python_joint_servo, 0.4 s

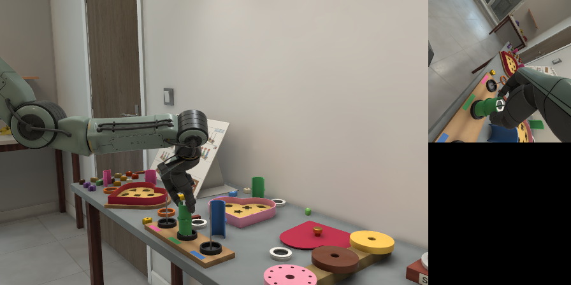R joints 70 35 59 40 -101 -125, 404 -498 911, 25 -17 -95, 57 82 0, 23, tips 19 26 149, 20 84 150, 8 53 80, -13 50 71. Torso joints 745. Base. Camera -550 -895 1262, 94 30 -17, 31 -95 -1
arm.servo_j([1.216, 0.613, 1.027, 0.707, -1.768, -2.183])
arm.gripper.move(0.023)
arm.move_thumb(0.019, 0.026, 0.149)
arm.move_index(0.020, 0.084, 0.150)
arm.move_middle(0.008, 0.053, 0.080)
arm.move_ring(-0.013, 0.050, 0.071)
torso.move(0.745)
base.move(0.000, 0.000, 0.000)

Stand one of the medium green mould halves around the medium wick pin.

arm.servo_j([1.217, 0.614, 1.009, 0.704, -1.755, -2.194])
arm.gripper.move(0.008)
arm.move_thumb(0.020, 0.033, 0.148)
arm.move_index(0.021, 0.078, 0.149)
base.move(0.000, 0.000, -0.001)
